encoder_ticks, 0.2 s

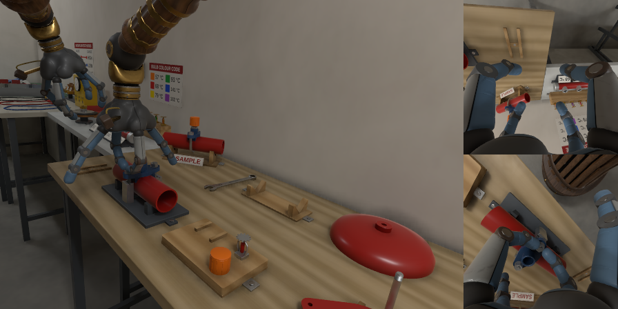R joints 16 61 -121 91 57 -64 1, 490 45 975, 0 0 -100, 1 100 0, 13, tips 0 -16 163, 130 0 169, 1 17 163, -131 0 169. L joints -63 49 127 123 -16 -75 -120, 499 405 1087, 39 15 -91, -70 69 -19, 110, tips 0 65 179, 64 0 179, 0 -65 179, -65 0 178. Torso joints 722. Base. Camera 199 -593 1238, 69 67 -29, 71 -69 9
2235,2742,670,3081,2693,1324,2058,13,0,-16,163,130,0,169,1,17,163,-131,0,169,1332,2602,3495,3449,1868,1196,678,110,0,65,179,64,0,179,0,-65,179,-65,0,178,722,0,0,2048

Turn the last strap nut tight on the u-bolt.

2267,2683,723,3074,2649,1264,2313,0,0,-10,158,123,0,173,-1,7,156,-124,0,173,1332,2602,3494,3450,1867,1196,678,110,0,64,179,65,0,179,0,-65,179,-65,0,179,721,0,0,2048
